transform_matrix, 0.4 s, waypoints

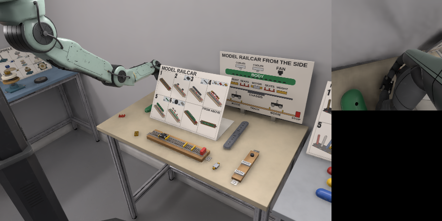R 773 171 7, 0 0 -100, 73 -68 0, 19, tips 23 29 129, 23 82 131, 8 53 80, -13 49 72. Base. Camera -63 -879 723, 49 71 -51, 78 -62 -12
matrix: 0.683 0.730 0.001 0.773 0.730 -0.683 -0.001 0.171 0.000 0.001 -1.000 0.007; gripper: 0.019; thumb: 0.023 0.029 0.129; index: 0.023 0.082 0.131; middle: 0.008 0.053 0.080; ring: -0.013 0.049 0.072
base: 0.000 0.000 0.000

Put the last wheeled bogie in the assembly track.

matrix: 0.677 0.736 0.002 0.772 0.736 -0.677 -0.001 0.171 0.000 0.002 -1.000 0.012; gripper: 0.004; thumb: 0.023 0.032 0.127; index: 0.024 0.077 0.129; middle: 0.008 0.054 0.076; ring: -0.013 0.050 0.068
